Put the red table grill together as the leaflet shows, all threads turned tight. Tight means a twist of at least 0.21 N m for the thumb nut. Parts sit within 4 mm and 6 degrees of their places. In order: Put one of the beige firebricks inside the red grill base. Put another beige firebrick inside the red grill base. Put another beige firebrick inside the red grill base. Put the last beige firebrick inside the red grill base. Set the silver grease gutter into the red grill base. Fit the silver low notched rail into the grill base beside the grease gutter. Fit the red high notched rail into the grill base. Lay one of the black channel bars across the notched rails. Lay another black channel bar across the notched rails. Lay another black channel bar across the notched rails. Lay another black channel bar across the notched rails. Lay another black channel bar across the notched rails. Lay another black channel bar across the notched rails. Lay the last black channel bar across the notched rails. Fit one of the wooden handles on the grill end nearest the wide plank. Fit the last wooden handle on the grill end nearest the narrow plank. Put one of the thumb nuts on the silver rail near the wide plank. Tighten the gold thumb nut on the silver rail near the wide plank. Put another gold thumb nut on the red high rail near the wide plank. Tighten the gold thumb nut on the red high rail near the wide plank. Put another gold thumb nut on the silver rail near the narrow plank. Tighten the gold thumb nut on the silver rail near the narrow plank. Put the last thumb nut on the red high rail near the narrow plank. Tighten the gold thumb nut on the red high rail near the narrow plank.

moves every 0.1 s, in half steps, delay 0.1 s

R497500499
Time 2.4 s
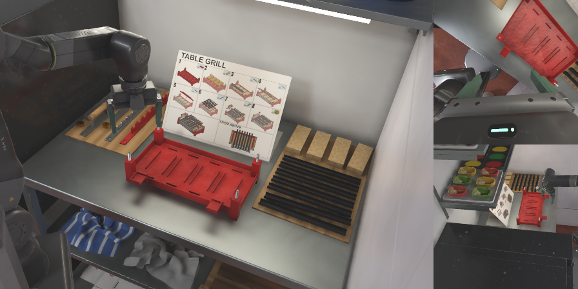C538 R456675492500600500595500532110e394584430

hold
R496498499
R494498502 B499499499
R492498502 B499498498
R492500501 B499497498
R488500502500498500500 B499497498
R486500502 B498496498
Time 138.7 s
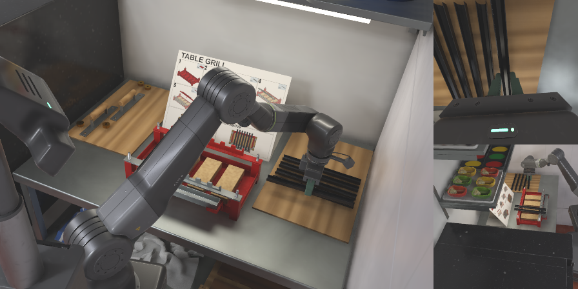C538 R583723491500600501470501405019e509620455

R432436516500464500500
R420450520499462498500
R415460522500462500500
R410468521502462499500
R408474522502462499500
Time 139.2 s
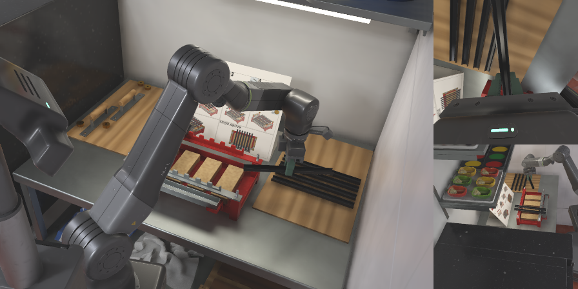C538 R562711496501600502505502400019e493606452

R408478522502464499500
R408482522500464500500
R406484522500462500500
R406484522501462497500
R406484522501462497500
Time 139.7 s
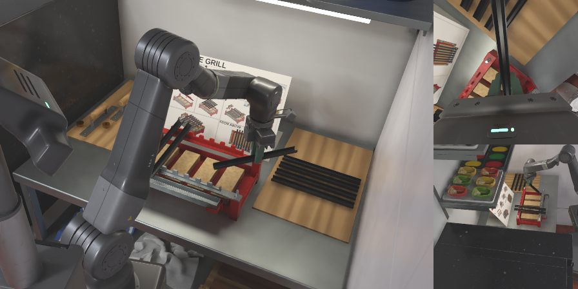C538 R538706503502600503539502408019e477598450

R406484522500464500500
R406486522500464500500
R408486522502462499500
R406486522501462497500
R406488522501464497500
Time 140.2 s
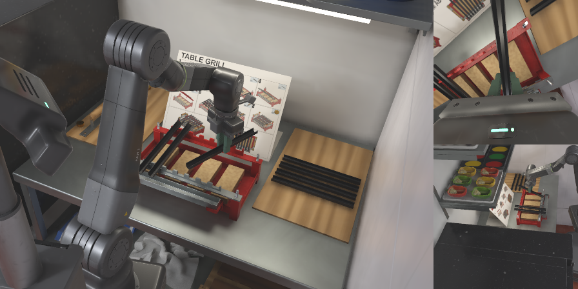C538 R513703509502600504569501427019e464593446

R406494522500464500500
R408498522500462500500
R415508522501464497500
R426516518501468497500
R453522509500478500500
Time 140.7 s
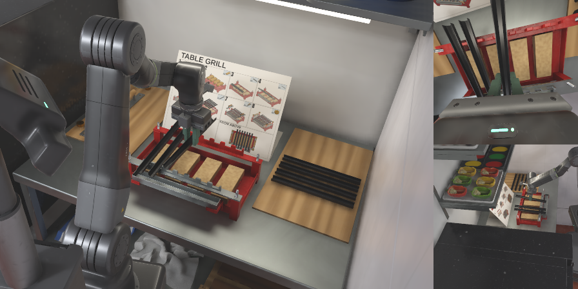C538 R489704515503600505589500454019e454591445

R480524502500488500500
R496518499
R499510498
R499504498
R499502498
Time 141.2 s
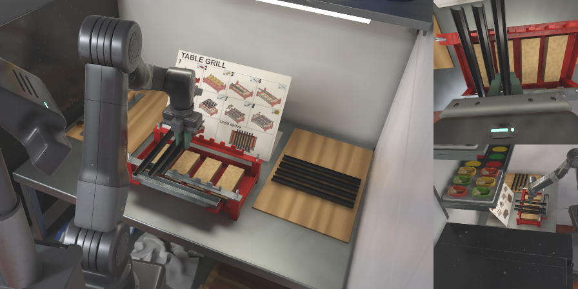C538 R487709516503600505591500459019e454592448

hold
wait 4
R501498497
hold
hold
hold
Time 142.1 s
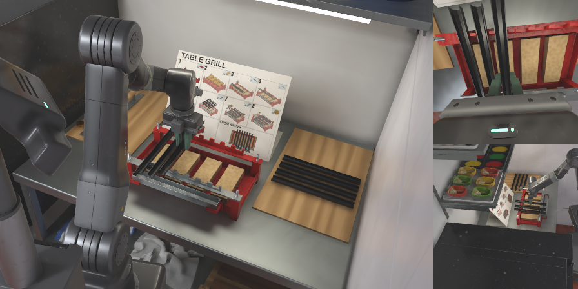C538 R487709516503600505591500459019e454592448

R499512498
R499526498
R499530498
R499524498501500502500
R499512498
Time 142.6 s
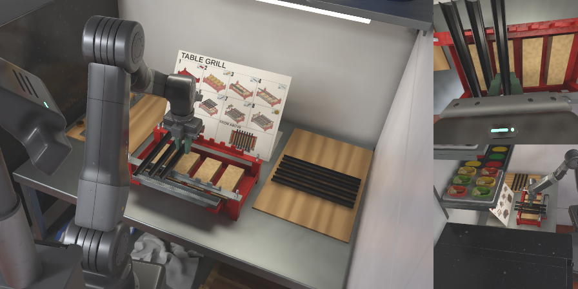C538 R487715516502600505591500459019e455594452

hold
hold
R499502498500500500510
R499502498500500500508
hold
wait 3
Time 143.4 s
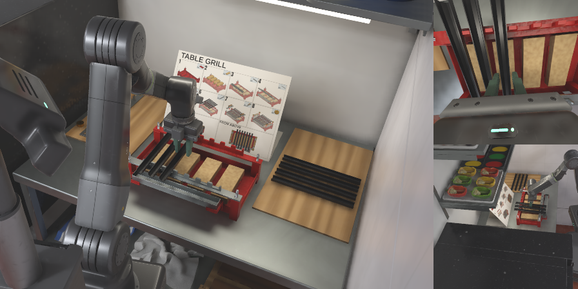C538 R487716516502600505591500459027e455594452

hold
hold
R499468498
R504438494500506500500
R526428489500518500500
R550438486501530502500
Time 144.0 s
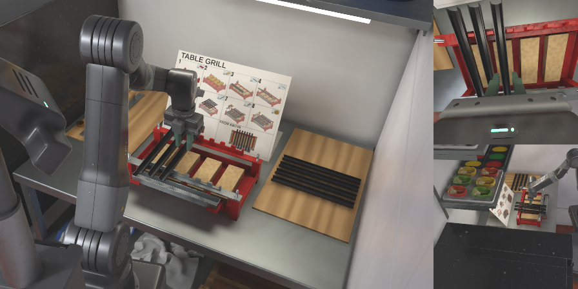C538 R489705515502600505588501453027e455591446

R572456487499538503500
R584472485499538503503
R589486483499538503500
R591492483500538500500
R589498483500538500500
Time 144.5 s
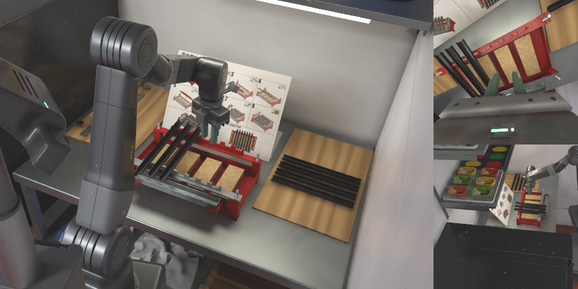C538 R511698511501600504567502426030e463592445

R589500483498538501500
R590502485498538501500
R590504485500536500500
R589504483500536500500
R589502483500538500500
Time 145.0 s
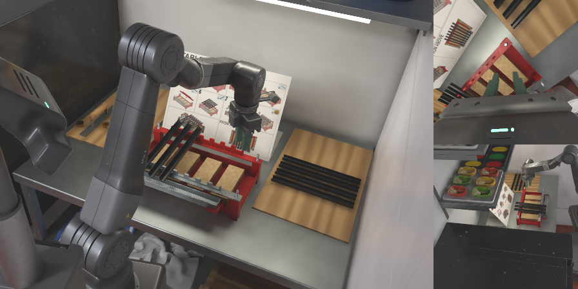C538 R536699507501600503537502407030e476597450

R590502485498538501500
R590504485498538501500
R587506484500538500500
R587506484500536500500
R587506484500536500500
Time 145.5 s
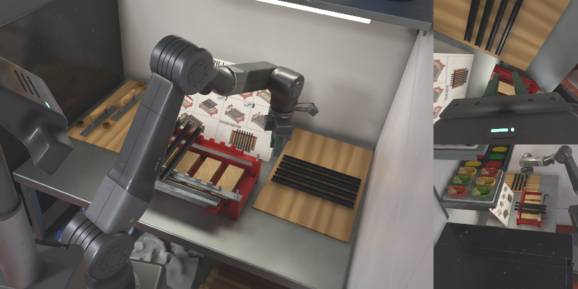C538 R561701504500600501502501400030e491606454

R587508484500538500500
R587510484500538500500
R585516485498538501500
R580524486497536499500
R566530489499530498500
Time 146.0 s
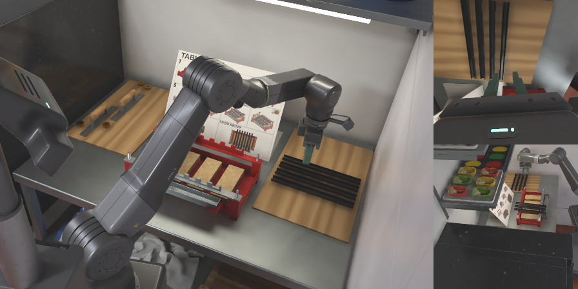C538 R585705500500600500467500405030e507619457

R539530491500520500500
R515526495500512500500
R501518497
R497510499
R497504499
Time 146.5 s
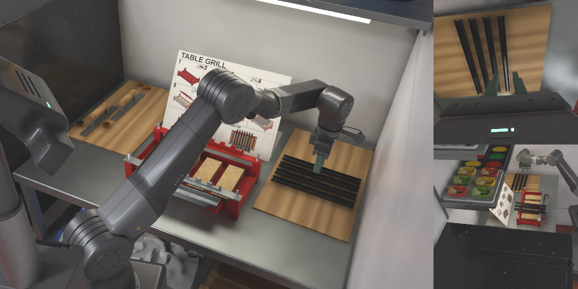C538 R590712499500600500458500409030e512625458

hold
hold
R497498499
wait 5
R496498499
hold
hold
hold
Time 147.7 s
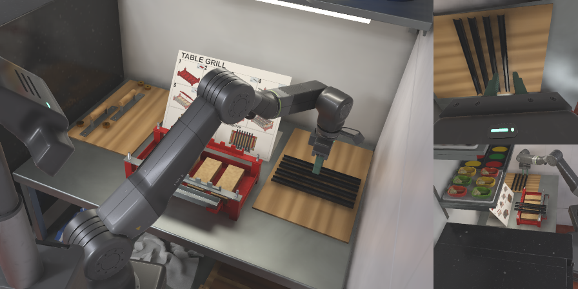C538 R590712499500600500458500409030e512625459

R499524498
R499550498
R499576498500502500500
R499584498
R497578499
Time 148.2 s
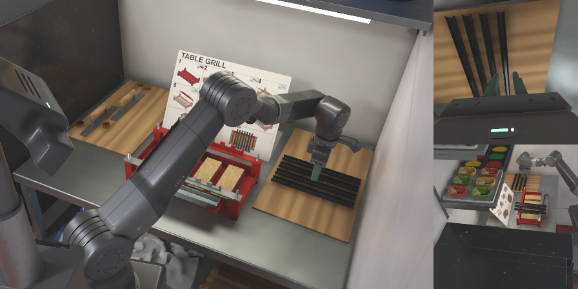C538 R591725499500600500457500410030e515630461

R497560499
R497538499501500497500
R497524499
R497510499
R499506498
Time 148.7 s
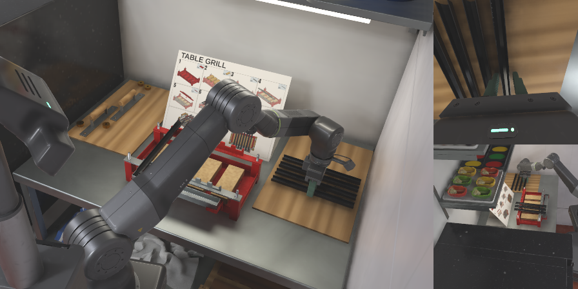C538 R590738499500600500457500410030e517634463

hold
R497498499
R497496499500500500470
R497498499
hold
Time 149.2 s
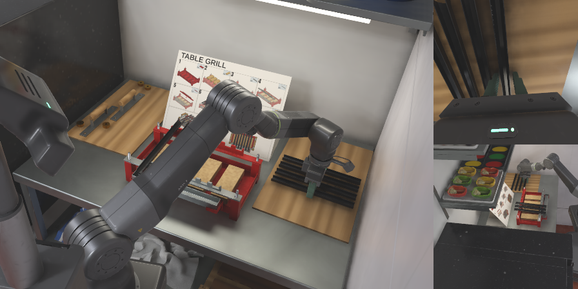C538 R591738499500600500457500410030e517635463

hold
hold
hold
R497470499500498500500
R497438499500494500500
R494410500502482499500
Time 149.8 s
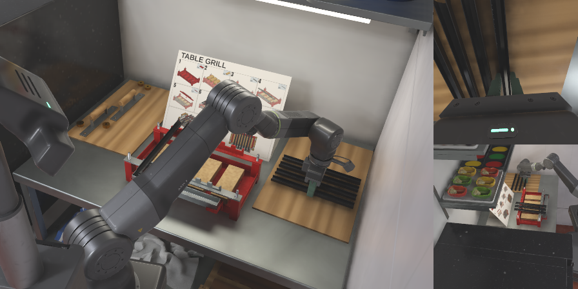C538 R591735499500600500458500409019e516632462

R485404499502470499500
R471404501500464500500
R457410504500462500500
R444420508502462499500
R431432508501462497500
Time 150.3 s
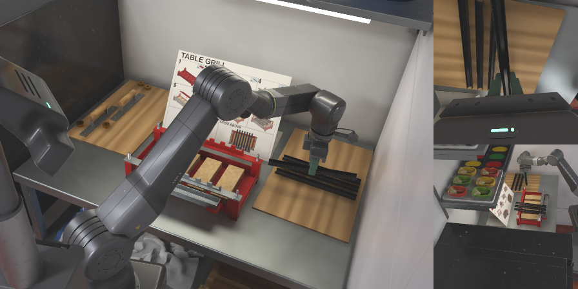C538 R584711500501600501487501401019e505618457

R419446510499462498500
R411458510500462500500
R407472512500462500500
R404482510502464499500
R403488511502464499500
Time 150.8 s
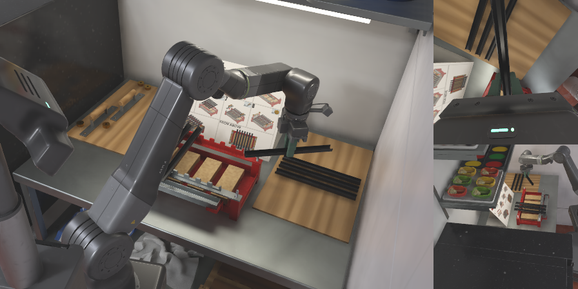C538 R561699503502600502522502403019e488604452

R401494512500462500500
R401498512499462498500
R403498513501462497500
R403498511502462499500
R401500512500464500500
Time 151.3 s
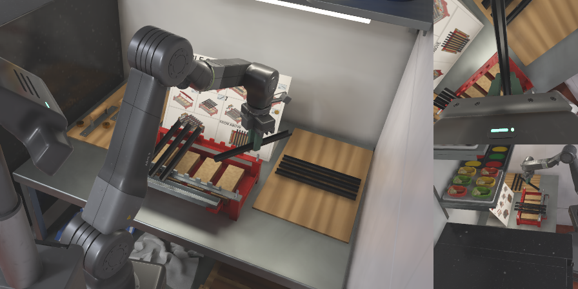C538 R535699507502600504555502416019e473596448

R401502512499464498500
R403502511501462497500
R403506511502462499500
R404512510500464500500
R413520510499466498500
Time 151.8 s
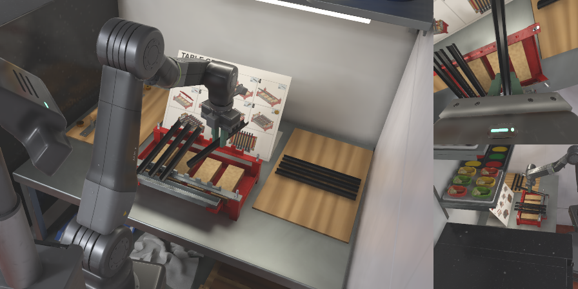C538 R509700510502600505580501440019e461591444

R425526508499468498500
R453528505502478499500
R480526502502488499500
R496518499
R499510498
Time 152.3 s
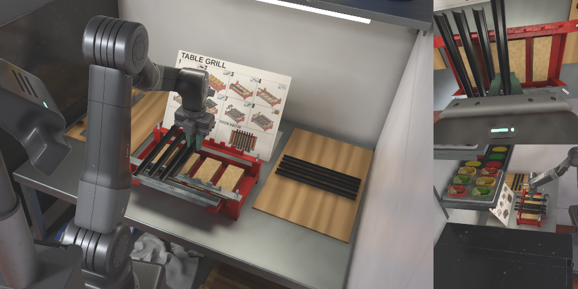C538 R496708512503600505591500459019e457592446

R499506498
hold
hold
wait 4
R501500497
hold
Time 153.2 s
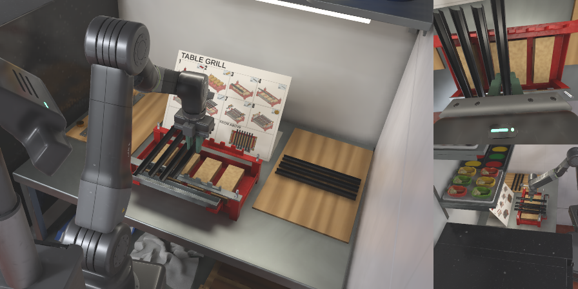C538 R496709512503600505591500458019e458592447

hold
hold
R499510498
R499524498499498503500
R499528498
R499522498500500500500
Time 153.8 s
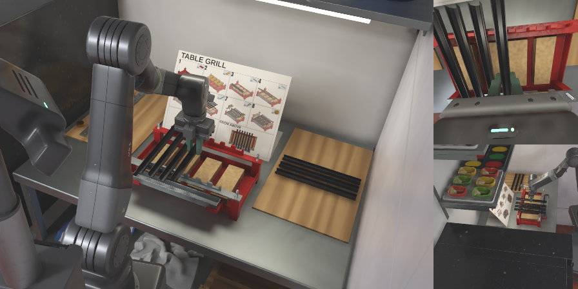C538 R496713512502600505591500459019e459593450

R497512497
hold
R499500498
hold
R499500498500500500510
R499500498500500500508
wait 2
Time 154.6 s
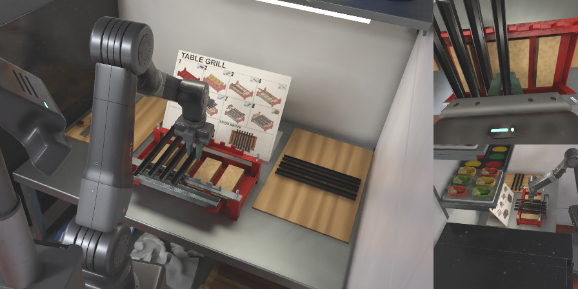C538 R496715512502600505591500459019e459594451

hold
hold
hold
hold
R499470498500502500500
R503440495500506500500
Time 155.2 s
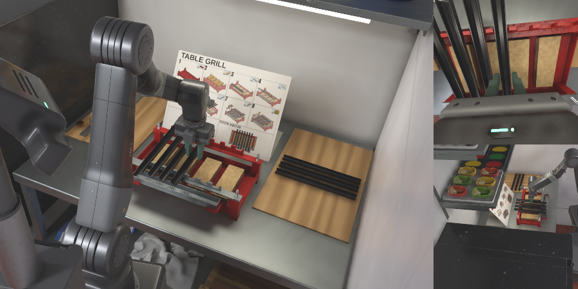C538 R496715512502600505591500459027e459593450

R523430493501518502500
R546440493499530503500
R568456495499538503500
R580472495499538503503
R587486495501538502500
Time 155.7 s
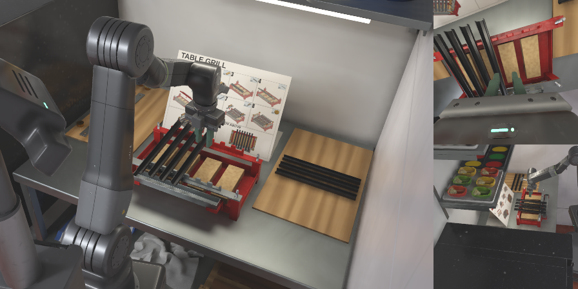C538 R507700511501600504579501438027e462592445

R587492495500538500500
R587496495498538501500
R587500495498538501500
R587502497500536500500
R585502497500536500500
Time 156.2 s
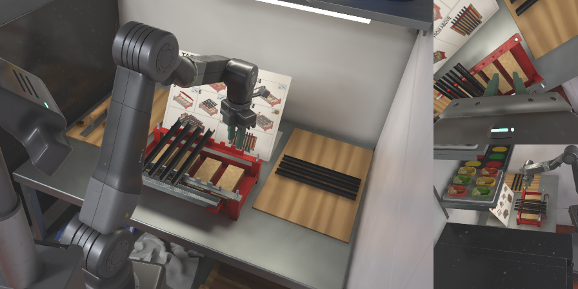C538 R531699510501600503552502415030e474597450

R585504495500538500500
R585504495500538500500
R585502495500538500500
R585504495500538500500
R587504495498536501500
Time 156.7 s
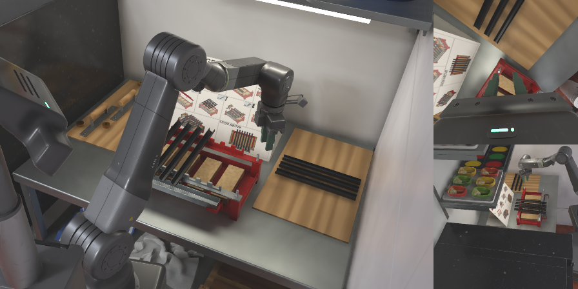C538 R555700509501600502519502402030e489606456

R587506495498536501500
R585508495500538500500
R583508496500538500500
R583512496500538500500
R583516496500536500500
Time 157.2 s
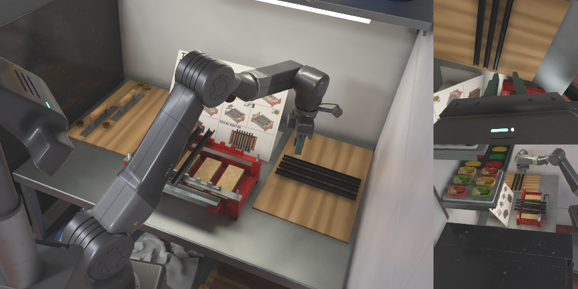C538 R579702509500600501484501401030e505620461

R575524497500534500500
R564530496500532500500
R537530498499522498500
R514526498499512498500
R499516498
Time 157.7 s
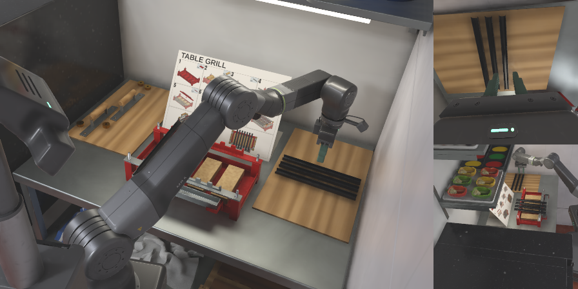C538 R595710508500600500459500409030e515633464

R499510498
R499504498
R497502499
hold
hold
